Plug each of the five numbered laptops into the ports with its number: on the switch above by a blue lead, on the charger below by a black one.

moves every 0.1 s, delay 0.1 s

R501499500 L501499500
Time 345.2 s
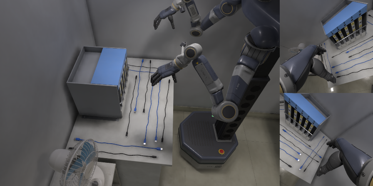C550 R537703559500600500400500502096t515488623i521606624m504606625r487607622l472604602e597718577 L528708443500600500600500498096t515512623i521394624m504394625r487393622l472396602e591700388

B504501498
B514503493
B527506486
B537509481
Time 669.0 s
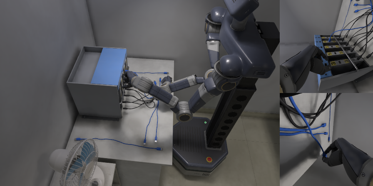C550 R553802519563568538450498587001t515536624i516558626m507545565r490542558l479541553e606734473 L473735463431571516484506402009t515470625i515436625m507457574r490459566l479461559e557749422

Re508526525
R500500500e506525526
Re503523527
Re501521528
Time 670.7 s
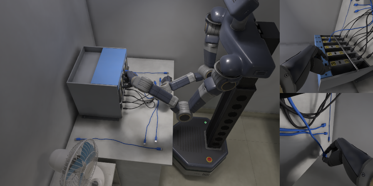C550 R553802520563568537450499587001t515536624i516558626m507545565r490542558l479541553e607756505 L473735463431571516484506402009t515470625i515436625m507457574r490459566l479461559e557749422

R499486534495494498500
R499485543493491496500t501509498
R499487548492490495500
R499489550491491493500t502510497i502491497
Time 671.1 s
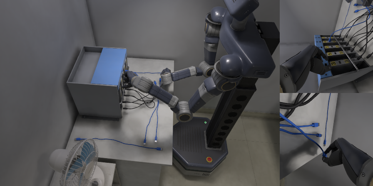C550 R552796536561569538441508580001t515536624i516558626m507545565r490542558l479541553e610759517 L473735463431571516484506402009t515470625i515436625m507457574r490459566l479461559e557749422

R500491549490492491500t502511496i502489496m500500499r499501499l500501499
R501492547489493490500t502512496i502487496m500500498
R503489545488494491500t502513495i502486495l500501499
R504485543487494491500t502515495i502484495r500500499l500500499
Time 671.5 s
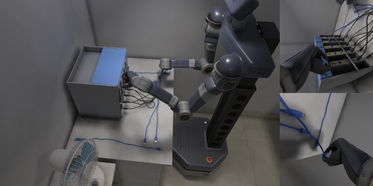C550 R552792558567566534435530570000t515537624i516558626m507545564r490543557l478542552e612760526 L473735463431571516484506402009t515470625i515436625m507457574r490459566l479461559e557749422

R504482540486495491500e468494460
R503482537486496490500
R498486531487496489500
R493492524488496489500
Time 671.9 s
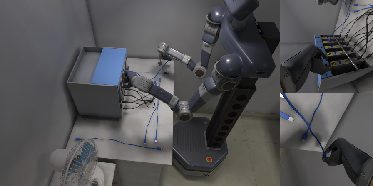C550 R554784575574562524437553557000t515537624i516558626m507545563r490543556l478542551e599758513 L473735463431571516484506402009t515470625i515436625m507457574r490459566l479461559e557749422

R491504513489497488500
R491517504491497487500
R494525498492496487500
R500528495493497489500t501512496i502486495
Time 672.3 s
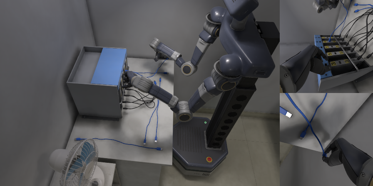C550 R550788580585550518447573544000t515537624i516558626m507545563r490543556l478542551e578751511 L473735463431571516484506402009t515470625i515436625m507457574r490459566l479461559e557749422

R505524496495498492500t501508498i502491497
R508517499496498495500t501509497i502489496
R506509500t501509497i502491497
R503503500499500500500t501507498i501493498
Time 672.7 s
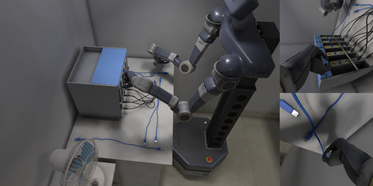C550 R552797579589541517455582536000t515536624i516558626m507545563r490543556l478542551e576751514 L473735463431571516484506402009t515470625i515436625m507457574r490459566l479461559e557749422

Rm500500501r500500501l501500501
hold
Rm500500502
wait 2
R501505500501500500500
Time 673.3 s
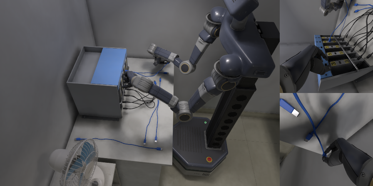C550 R552798579589542517455582536001t515536624i516559626m507545565r490543557l479542552e576751514 L473735463431571516484506402009t515470625i515436625m507457574r490459566l479461559e557749422

R501511499
R501512499
R500509500t501505498i501494498r500500501
R500502500t500502499i500498499r500500501
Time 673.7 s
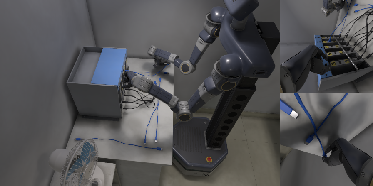C550 R552802578589541517455582536001t515536624i516559626m507545565r490543557l479542552e577751514 L473735463431571516484506402009t515470625i515436625m507457574r490459566l479461559e557749422

R501496500t500499500i500501500r500500499
R501495500t500498500i500502500r500500499
R501497500t500497500i500503500
R501493500t500496500i499504500e496497497
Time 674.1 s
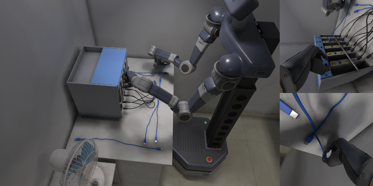C550 R552801579589541517455582536004t515534624i516561626m507545565r490542557l479542552e577751514 L473735463431571516484506402009t515470625i515436625m507457574r490459566l479461559e557749422

R501485500t500493500i499507499m500499503r500499504l500500502
R501476499t500495500i499505499m500499505l500498505
R501471499501500501500m500501504
R501477499504500506500i499500500m500501504r500500502l500500503
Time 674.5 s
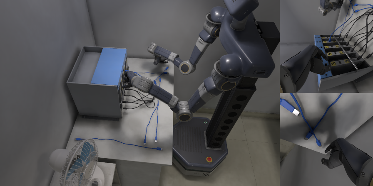C550 R552792578589542518454581537013t515528624i515567625m507544569r490541561l478540556e576751513 L473735463431571516484506402009t515470625i515436625m507457574r490459566l479461559e557749422

R502488499507501512500i500499500m500500502r500500502l500500502
R504493499509501515500m499500502
R504493499510501515500m499500502r500500502
R503493499509502515500r500500502l500500501e531510500
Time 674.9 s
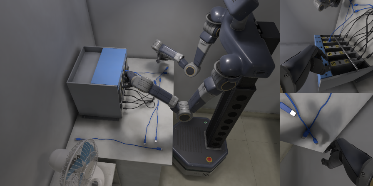C550 R552788578579557523439564547013t515528624i515567625m506545572r490541563l478540558e588755511 L473735463431571516484506402009t515470625i515436625m507457574r490459566l479461559e557749422

R503494499509502516500e533509505
R502494499509501515500m500499501r500500502l501500501e540510515
R503494499509501515500r500499501e545510530
R503494500508501514500m500499501r500499501l501499501e547508550
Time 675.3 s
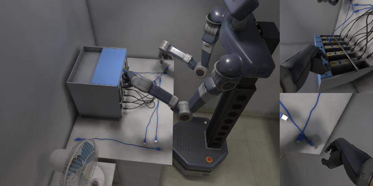C550 R553786578564571531428541556012t515528624i515567625m506544573r490541565l479540559e606760519 L473735463431571516484506402009t515470625i515436625m507457574r490459566l479461559e557749422

R502494500508501513500e542501566
R503495500508502513500
R503495499508502515500
R504495498508502515500
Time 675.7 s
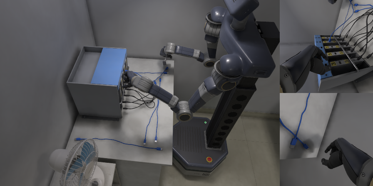C550 R552783578548578540422517561012t515528624i515567625m506543574r490540566l479539560e624757547 L473735463431571516484506402009t515470625i515436625m507457574r490459566l479461559e557749422

R504495498509501515500
R503496498507501512500
R502498499
hold
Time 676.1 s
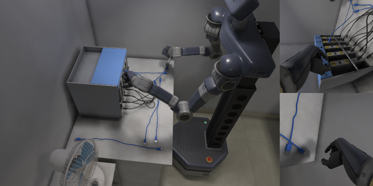C550 R553782578536581547422498562012t515528624i515567625m506543574r490540566l479539560e631752556 L473735463431571516484506402009t515470625i515436625m507457574r490459566l479461559e557749422

hold
R501499499500500501500
hold
R502499500500500500500
